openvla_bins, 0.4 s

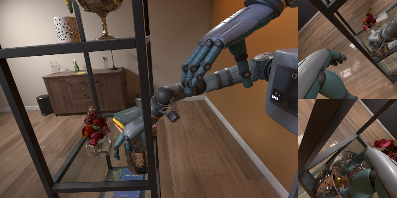R -43 188 551, 0 94 34, -95 10 -30, 55, tips 21 11 125, 21 55 126, 4 106 125, -13 107 122, -28 104 102. L 136 -30 326, 8 93 37, 100 -6 -5, 96, tips 15 12 123, 21 -106 124, 4 -106 125, -13 -107 122, -28 -104 102. Camera 410, -8 -93 -36

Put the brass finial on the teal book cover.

128 136 131 128 128 128 145 128 128 128 128 128 128 128 128 128 128 128 128 128 128 128 128 128 128 128 128 128 255 128 128 128 128 128 128 128 128 128 128 128 128 128 128 128
